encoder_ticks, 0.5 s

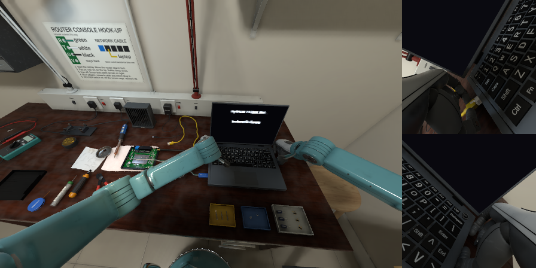R joints 51 58 -58 103 36 -56 50, 552 -321 751, 0 0 -100, 100 -1 0, 10, tips 17 26 107, 17 68 108, 6 35 76. L joints 50 4 -60 87 -6 -89 46, 558 22 756, 10 26 -96, -99 12 -8, 0, tips 17 -35 106, 19 -58 108, 5 -41 64. Torso joints 226. Base. Head 3 47. Camera 182 5 1279, 68 4 -73, 6 -100 0
2630,2713,1385,3214,2456,1415,2612,10,17,26,107,17,68,108,6,35,76,2622,2091,1363,3043,1983,1037,2574,0,17,-35,106,19,-58,108,5,-41,64,226,0,0,2048,2087,2579

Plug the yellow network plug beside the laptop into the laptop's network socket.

2631,2713,1384,3215,2455,1414,2610,10,17,27,106,17,68,108,6,35,75,2630,2080,1365,3027,1984,1041,2573,0,20,-52,96,22,-41,97,5,-41,64,226,0,0,2048,2086,2579
